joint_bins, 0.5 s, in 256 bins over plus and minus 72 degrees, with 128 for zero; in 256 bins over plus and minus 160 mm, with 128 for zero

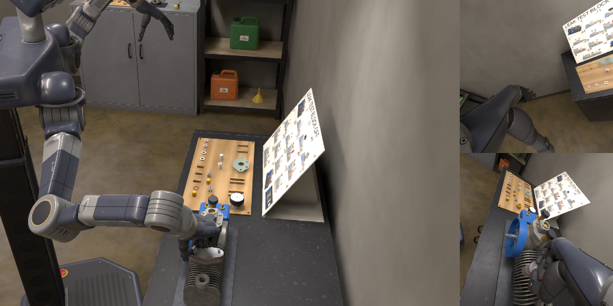R joints 94 70 -54 65 90 -100 -70, 342 -587 127, 0 -2 -100, 80 60 -2, 5, tips 18 32 107, 18 60 108, 7 44 67, -10 41 60, -21 41 54. L joints 71 101 -43 103 91 -103 35, 422 297 359, 0 0 -100, -100 0 0, 96, tips 15 12 123, 21 -106 124, 4 -106 125, -13 -107 122, -28 -104 102. Torso joints 621. Base. Camera 155 -1294 887, 29 79 -55, 95 -32 4

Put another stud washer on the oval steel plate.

128 127 128 128 127 129 127 3 128 128 128 128 128 128 128 128 128 128 128 128 128 128 128 128 128 128 128 128 128 128 255 128 128 128 128 128 128 128 128 128 128 128 128 128 128 128 128 128 128 128
